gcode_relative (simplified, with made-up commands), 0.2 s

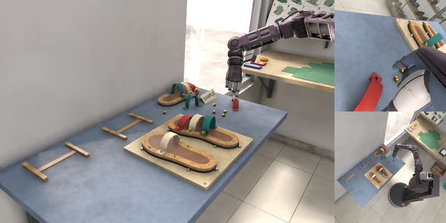R 371 -425 55, 1 1 -100, 4 100 1, 61, tips 13 -11 103, 13 89 104, 5 37 62, -8 34 55, -18 33 50. Base. Camera 521 714 513, 10 -89 -44, -99 -12 2

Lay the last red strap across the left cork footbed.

G91 G1 X-3.6 Y-5.6 Z-2.0 A0.0 B0.0 C0.0 S61.4
